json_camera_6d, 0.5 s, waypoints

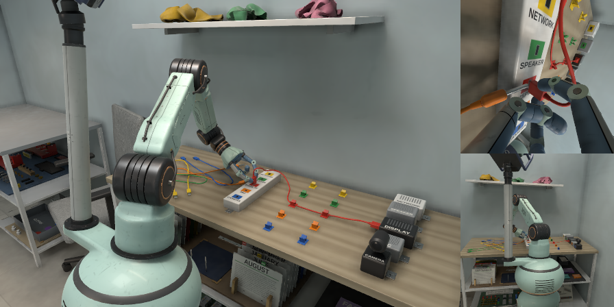R 83 95 1257, 67 70 -24, 25 -52 -82, 24, tips 0 28 102, 16 0 144, -14 7 146. Base. Camera 622, -3 -93 -37
{"arm": {"position": [0.083, 0.095, 1.257], "rotation": [0.698, -0.488, 0.524, 0.248, -0.522, -0.816], "gripper": 0.024, "thumb": [0.000, 0.028, 0.102], "index": [0.016, 0.000, 0.144], "middle": [-0.014, 0.007, 0.146]}, "base": [0.000, 0.000, 0.000]}

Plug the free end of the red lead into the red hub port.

{"arm": {"position": [0.087, 0.101, 1.262], "rotation": [0.722, -0.296, 0.625, 0.356, -0.615, -0.704], "gripper": 0.009, "thumb": [0.000, 0.028, 0.102], "index": [-0.008, -0.004, 0.131], "middle": [0.005, -0.003, 0.135]}, "base": [0.000, 0.000, -0.001]}
